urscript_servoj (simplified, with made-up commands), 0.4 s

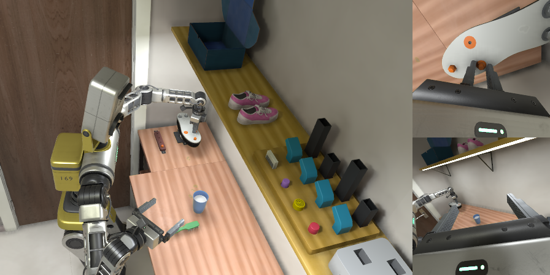R joints 12 54 62 119 -58 88 -13, 300 -360 1300, 68 73 -7, 73 -68 2, 110. L joints 69 61 -68 64 -100 89 159, 489 489 920, 0 0 -100, 38 92 0, 24. Torso joints 437. Base. Camera 226 -1117 2315, 15 73 -66, 99 -8 14
right: servoj([0.2040, 0.9493, 1.0861, 2.0694, -1.0195, 1.5387, -0.2231])
right: rq_move(0)
left: servoj([1.2040, 1.0680, -1.1936, 1.1174, -1.7530, 1.5449, 2.7699])
left: rq_move(199)
set_torso([0.437])
set_base([0.000, 0.000, 0.0000])

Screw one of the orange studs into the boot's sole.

left: rq_move(255)
